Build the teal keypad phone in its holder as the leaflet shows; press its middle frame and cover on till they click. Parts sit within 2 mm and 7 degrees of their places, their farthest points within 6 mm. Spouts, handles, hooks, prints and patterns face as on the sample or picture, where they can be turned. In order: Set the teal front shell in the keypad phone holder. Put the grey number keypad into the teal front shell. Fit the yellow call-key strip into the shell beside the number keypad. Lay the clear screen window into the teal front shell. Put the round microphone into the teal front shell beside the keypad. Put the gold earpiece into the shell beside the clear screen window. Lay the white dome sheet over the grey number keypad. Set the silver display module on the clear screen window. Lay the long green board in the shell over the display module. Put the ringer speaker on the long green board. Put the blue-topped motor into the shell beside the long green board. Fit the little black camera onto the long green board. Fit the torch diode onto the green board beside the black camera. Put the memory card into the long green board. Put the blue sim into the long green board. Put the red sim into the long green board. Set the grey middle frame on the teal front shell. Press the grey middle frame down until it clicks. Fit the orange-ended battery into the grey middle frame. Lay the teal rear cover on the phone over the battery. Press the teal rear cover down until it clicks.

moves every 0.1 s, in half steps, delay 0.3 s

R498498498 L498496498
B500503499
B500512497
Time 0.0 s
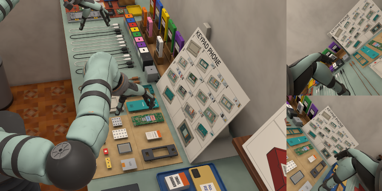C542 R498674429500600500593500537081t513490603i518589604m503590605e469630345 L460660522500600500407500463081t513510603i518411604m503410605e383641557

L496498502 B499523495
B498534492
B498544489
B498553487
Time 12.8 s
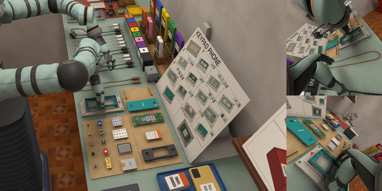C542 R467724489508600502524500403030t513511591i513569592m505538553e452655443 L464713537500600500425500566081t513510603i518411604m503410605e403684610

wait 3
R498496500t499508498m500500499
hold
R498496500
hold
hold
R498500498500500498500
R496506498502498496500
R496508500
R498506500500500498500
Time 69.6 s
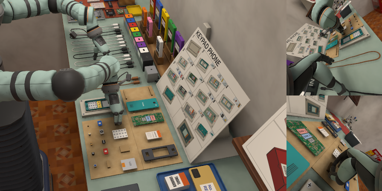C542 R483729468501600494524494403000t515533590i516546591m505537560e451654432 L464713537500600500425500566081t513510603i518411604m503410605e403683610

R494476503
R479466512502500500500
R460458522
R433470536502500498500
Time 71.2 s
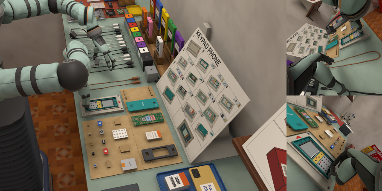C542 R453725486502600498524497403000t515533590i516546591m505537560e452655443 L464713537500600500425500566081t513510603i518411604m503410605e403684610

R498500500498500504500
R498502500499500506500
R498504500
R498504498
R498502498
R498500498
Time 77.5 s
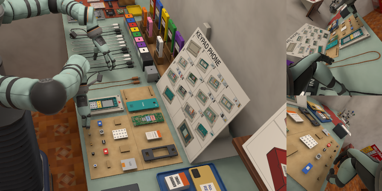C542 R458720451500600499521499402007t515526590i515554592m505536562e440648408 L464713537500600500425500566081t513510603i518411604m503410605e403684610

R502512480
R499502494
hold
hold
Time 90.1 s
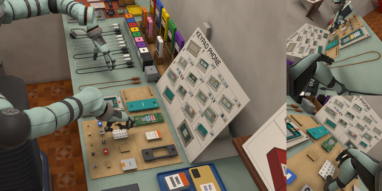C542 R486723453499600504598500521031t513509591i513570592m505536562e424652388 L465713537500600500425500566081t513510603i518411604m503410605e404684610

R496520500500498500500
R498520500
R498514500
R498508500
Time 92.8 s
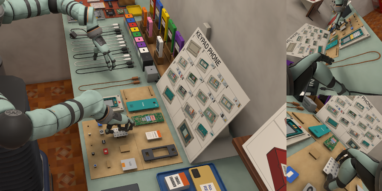C542 R486725453499600504598500522028t513512591i513568591m505537556e424653389 L465713537500600500425500566081t513510603i518411604m503410605e404684610

R441494581e546496548
R441498581500500504500e549498554
R439502580500500504500
R440506576498500504500
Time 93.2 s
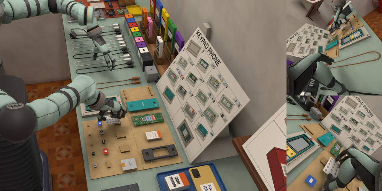C542 R476720467497600504598503522027t513512591i513568591m505537555e430650395 L464713537500600500425500566081t513510603i518411604m503410605e404684610

R453514560498500504500
R468520543500500504500
R482512522
hold
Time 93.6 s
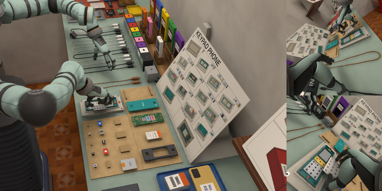C542 R463722484494600503597505522027t513512591i513568591m505537555e441650409 L464713537500600500425500566081t513510603i518411604m503410605e404684610

hold
hold
R498498500
hold
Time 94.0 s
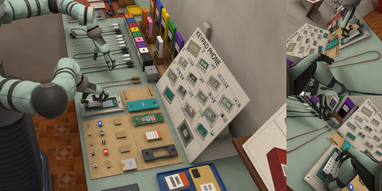C542 R460725488493600503597507521027t513512591i513568591m505537555e443651412 L464713537500600500425500566081t513510603i518411604m503410605e404684610

hold
hold
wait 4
R500498498
hold
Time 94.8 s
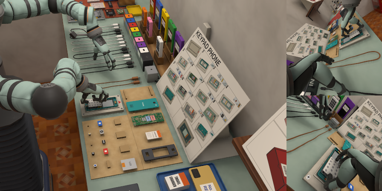C542 R460725488492600503597507522027t513512591i513568591m505537555e443651412 L464713537500600500425500566081t513510603i518411604m503410605e404684610

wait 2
R498498500
R498500498502500502500
R498502498
R498502498
R498502500
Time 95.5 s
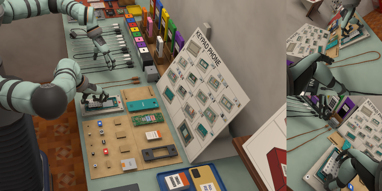C542 R460725488492600503597507522027t513512591i513568591m505537555e442652411 L464713537500600500425500566081t513510603i518411604m503410605e404684610

R498502500
hold
hold
hold
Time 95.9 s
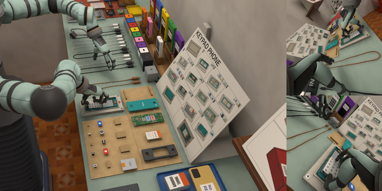C542 R460726487492600504597507522027t513512591i513568591m505537555e443652411 L464713537500600500425500566081t513510603i518411604m503410605e404684610

R496496500
R496494500502500500500
R498496500
hold
hold
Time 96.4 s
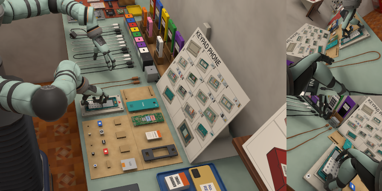C542 R460726487492600505597507522027t513512591i513568591m505537555e442652410 L464713537500600500425500566081t513510603i518411604m503410605e404684610

R498498500
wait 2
R498496500500500498500
R498494502
hold
R496498500
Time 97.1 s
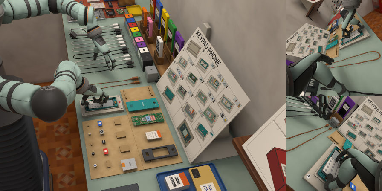C542 R460726487492600505597507522027t513512591i513568591m505537555e442653410 L464713537500600500425500566081t513510603i518411604m503410605e404684610

hold
hold
hold
Rt500502500i500497500
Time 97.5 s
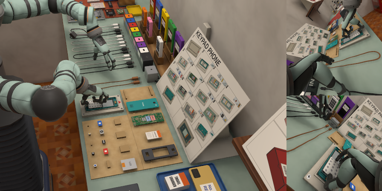C542 R460726488492600505597506522027t513512591i513568591m505537555e443653411 L464713537500600500425500566081t513510603i518411604m503410605e404684610

Rt499500500i500499500
Rt500499500i500501500
Rt499498500i500502500
Rt500498500i500503501
Rt500498500i500501500m500500503
Rm500500505
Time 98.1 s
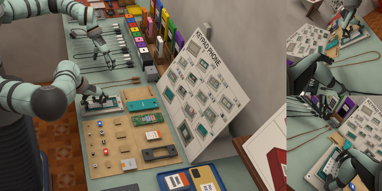C542 R460726488492600505597506522029t513511591i513569592m505537555e443653411 L464713537500600500425500566081t513510603i518411604m503410605e404684610

Rm500500505
Rm500500504
hold
R498496500
R498490500
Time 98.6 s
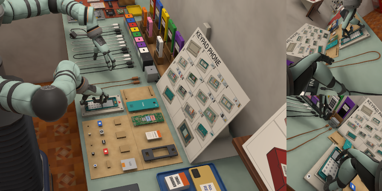C542 R460726488492600505597506522031t513509591i513570592m505536560e443653411 L464713537500600500425500566081t513510603i518411604m503410605e404684610

R498484498
R498480498
R500480496
R499484494
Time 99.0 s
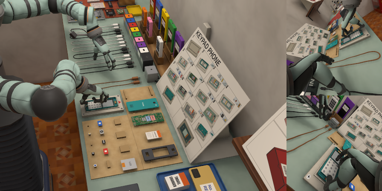C542 R460725488492600505597507522031t513509591i513570592m505536562e442652410 L464713537500600500425500566081t513510603i518411604m503410605e404684610

R500490496
hold
hold
hold
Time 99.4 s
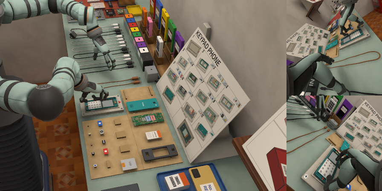C542 R460722487492600505597506522031t513509591i513570592m505536562e441650409 L464713537500600500425500566081t513510603i518411604m503410605e404684610

R506490481500500498500
R517484460500500496500
R529488439
R539494420500500498500
R542496412
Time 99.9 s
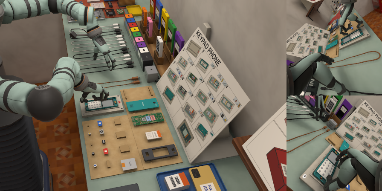C542 R462721484493600505597506522031t513509591i513570592m505536562e438650404 L465713537500600500425500566081t513510603i518411604m503410605e404684610

R542498412500500496500
R543498414
R543496416
R543496416498500496500
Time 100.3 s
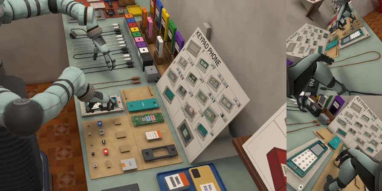C542 R471720466495600505597504522031t513509591i513570592m505536562e425651390 L464713537500600500425500566081t513510603i518411604m503410605e404684610

R543496414
R543496414
R543498414500502496500
R543498414
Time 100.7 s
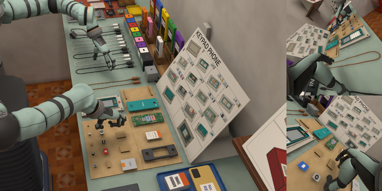C542 R481720447497600504597502522031t513509591i513570592m505536562e415652383 L464713537500600500425500566081t513510603i518411604m503410605e404684610

R539500418500500496500
R530508435
R520516458
R510510481
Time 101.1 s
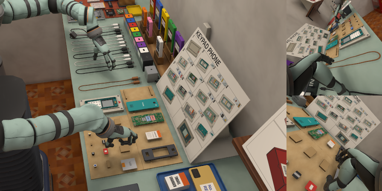C542 R491720428498600505598501522031t513509591i513570592m505536562e410652380 L464713537500600500425500566081t513510603i518411604m503410605e404684610

R502502496
R498496500500500498500
hold
hold
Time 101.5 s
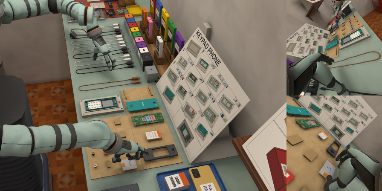C542 R495723420499600505598500522031t513509591i513570592m505536562e411653380 L465713537500600500425500566081t513510603i518411604m503410605e404684610

hold
hold
R496496504
hold
hold
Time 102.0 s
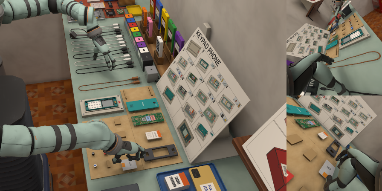C542 R495723420500600505598499522031t513509591i513570592m505536562e411653380 L465713537500600500425500566081t513510603i518411604m503410605e404684610

hold
R496508502e511496507
R496518502
R498518502
R498514502
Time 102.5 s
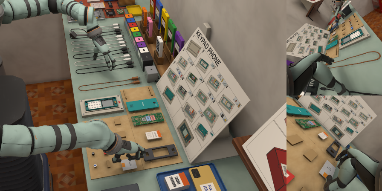C542 R495724420500600505598499522031t513509591i513570592m505536562e411653380 L464713537500600500425500566081t513510603i518411604m503410605e404684610

R498508502
R498504500
hold
R496496502
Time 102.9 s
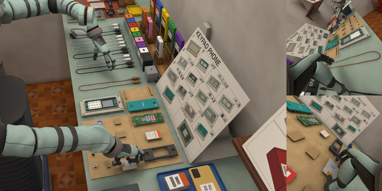C542 R495728420500600505598499522031t513509591i513570592m505536562e413653381 L465713537500600500425500566081t513510603i518411604m503410605e403684610

hold
hold
Rt500502500i500497500
Rt501505500i500495500
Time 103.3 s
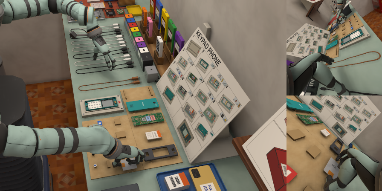C542 R495729420500600505598499522031t513509591i513570592m505536562e413653381 L464713537500600500425500566081t513510603i518411604m503410605e403684610

hold
Ri500495500
Rt500501499i500499499
Rt500503499i501496499m500500499
Rt500505499i501495498m500500497
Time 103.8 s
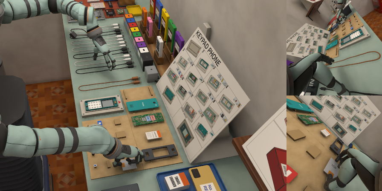C542 R495729420500600505598499522026t513512591i513566592m505536562e413653381 L464713537500600500425500566081t513510603i518411604m503410605e403684610

hold
Rm500500497
Rm500500497
hold
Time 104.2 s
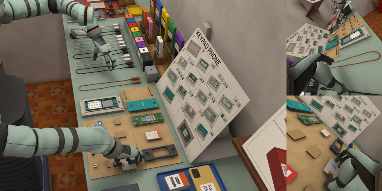C542 R495729420500600505598499522026t514512591i513566591m505536560e413653381 L465713537500600500425500566081t513510603i518411604m503410605e403684610

hold
R498494500m500500497
R498490500
R498482502
R496474504
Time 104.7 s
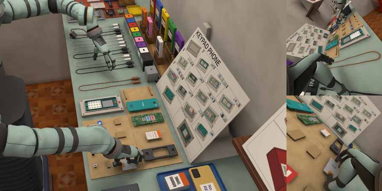C542 R495729420500600505598499522026t514512591i513566591m505536557e413653381 L464713537500600500425500566081t513510603i518411604m503410605e403684610

R492464521m500501499
R486458541
R478470564
R471488585
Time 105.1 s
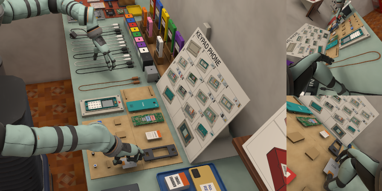C542 R495725421500600505598499522026t514512591i513566591m505536554e412652381 L465713537500600500425500566081t513510603i518411604m503410605e403684610

R470494593
R468496593
R468496593500500500500
R468498593e554494541
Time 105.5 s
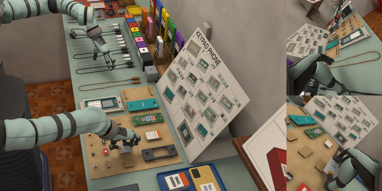C542 R490720436500600504598499522027t514512591i513566591m505537553e415652383 L464713537500600500425500566081t513510603i518411604m503410605e403684610

R468496593
R468496593
R470498593
R470498593
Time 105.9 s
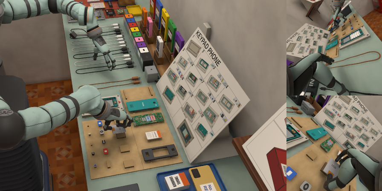C542 R484720457500600504598499522027t514512591i513566591m505537553e425651390 L465713537500600500425500566081t513510603i518411604m503410605e404684610

R468502591
R469510587
R476516570
R482518548
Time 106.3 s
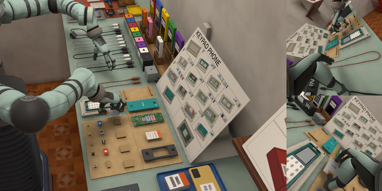C542 R477721477500600504598499522027t514512591i513566591m505537553e438651404 L465713537500600500425500566081t513510603i518411604m503410605e403684610

R490512523500502500500
hold
hold
hold
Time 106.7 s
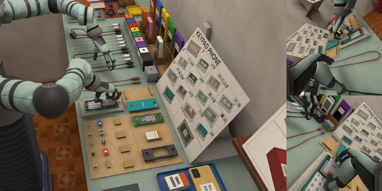C542 R473725491500600504598499521027t514512591i513566591m505537553e445653415 L465713537500600500425500566081t513510603i518411604m503410605e403684610

hold
hold
hold
R498498498
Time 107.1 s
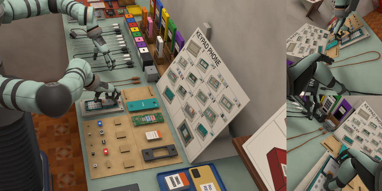C542 R473725491500600504598499521027t514512591i513566591m505537553e445653415 L464713537500600500425500566081t513510603i518411604m503410605e403684610

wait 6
R500498498506498501500
R500500498512498501500
R498502498508498501500
R498502500
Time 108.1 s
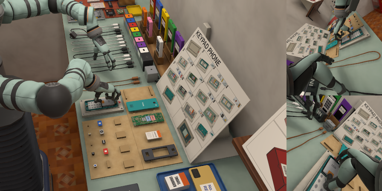C542 R473725491500600505598499521027t514512591i513566591m505537553e444654413 L464713537500600500425500566081t513510603i518411604m503410605e403684610

R498502502
hold
hold
R498498498
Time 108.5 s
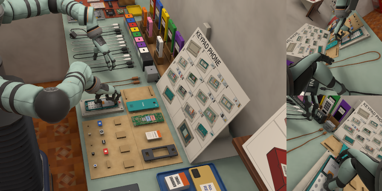C542 R473726491499600509597499522027t514512591i513566591m505537553e444655412 L464713537500600500425500566081t513510603i518411604m503410605e403684610

hold
hold
R498496500498502500500
R498494502496502500500
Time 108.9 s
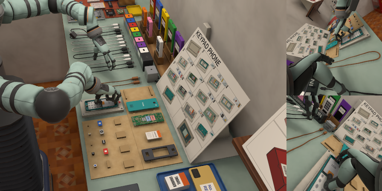C542 R473727491499600509597499522027t514512591i513566591m505537553e444655412 L464713537500600500425500566081t513510603i518411604m503410605e403684610

R498496502
R498498500
hold
Rt499505499m500500499
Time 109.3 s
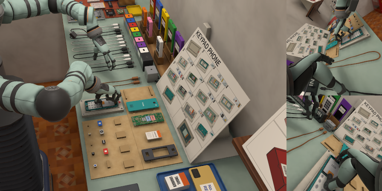C542 R473726491498600508598500521027t514512591i513566591m505537553e444655413 L464713537500600500425500566081t513510603i518411604m503410605e403684610

hold
hold
Rt500503500i500497500
Rt501500500i500499500m500500501
Rt500499500i500501500
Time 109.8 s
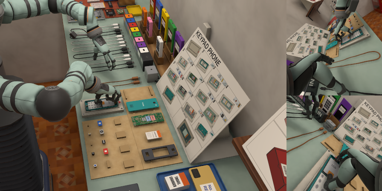C542 R473726491498600508598500521027t513512591i513566591m505537553e444655413 L464713537500600500425500566081t513510603i518411604m503410605e403684610

Rt499498500i500502500
Rt500498500
Ri500502500m500499504
Rm500499506
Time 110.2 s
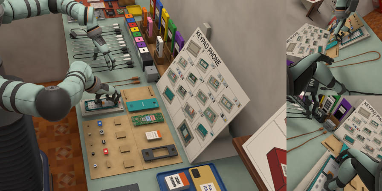C542 R473726491498600508598500521027t513512591i513566591m505537553e444655413 L464713537500600500425500566081t513510603i518411604m503410605e403684610

Rm500499506
Rm500500505
hold
R498494500
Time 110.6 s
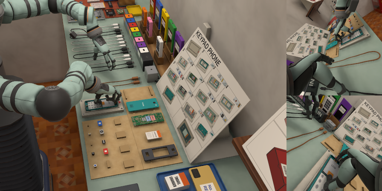C542 R473726491498600508598500521030t513510591i513568592m505536558e444655413 L464713537500600500425500566081t513510603i518411604m503410605e403684610

R498490500m500500501
R498486498
R498480498
R498480498
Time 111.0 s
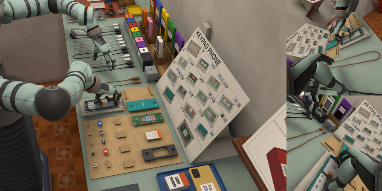C542 R473726491498600508598500521030t513510591i513568591m505536562e444654413 L464713537500600500425500566081t513510603i518411604m503410605e403684610

R500484496
R499488494
hold
hold
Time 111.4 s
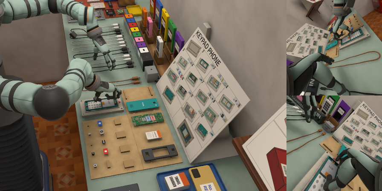C542 R473723490498600508598500522030t513510591i513568591m505536562e443653412 L464713537500600500425500566081t513510603i518411604m503410605e403684610

hold
R489502493494500501500
R483506485490500503500
R481506486488500503500
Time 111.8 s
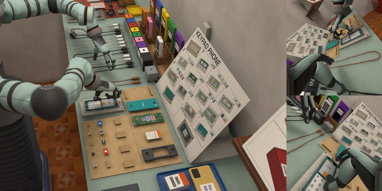C542 R473722490498600508598500521030t513510591i513568591m505536562e443652411 L464713537500600500425500566081t513510603i518411604m503410605e403684610

R481506486488500501500
R487502491492500501500
hold
hold
